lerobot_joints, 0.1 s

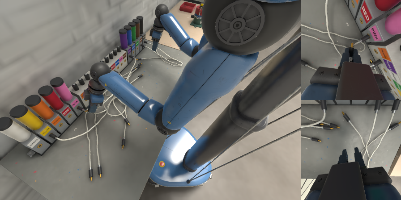R joints 17 5 112 3 -112 -29, 453 -320 970, 9 3 -100, 23 -97 -1, 24. L joints -5 2 104 -20 -93 55, 500 250 927, 24 31 -92, 80 -60 0, 14. Torso joints 775. Base. Camera 99 460 1507, 25 -55 -80, -88 -47 5
{"right_j1.pos": 17.3, "right_j2.pos": 5.0, "right_j3.pos": 112.1, "right_j4.pos": 3.4, "right_j5.pos": -112.2, "right_j6.pos": -29.1, "right_grip.pos": 26, "left_j1.pos": -5.5, "left_j2.pos": 2.5, "left_j3.pos": 103.9, "left_j4.pos": -19.6, "left_j5.pos": -93.5, "left_j6.pos": 55.1, "left_grip.pos": 15, "t1.pos": 775.0, "forward.pos": 0.0, "left.pos": 0.0, "turn_left.pos": 0.0}

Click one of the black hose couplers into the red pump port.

{"right_j1.pos": 17.2, "right_j2.pos": 5.0, "right_j3.pos": 112.1, "right_j4.pos": 3.3, "right_j5.pos": -112.2, "right_j6.pos": -29.1, "right_grip.pos": 26, "left_j1.pos": 2.7, "left_j2.pos": 1.1, "left_j3.pos": 105.4, "left_j4.pos": -13.5, "left_j5.pos": -88.0, "left_j6.pos": 35.1, "left_grip.pos": 0, "t1.pos": 775.1, "forward.pos": 0.0, "left.pos": 0.0, "turn_left.pos": 0.0}
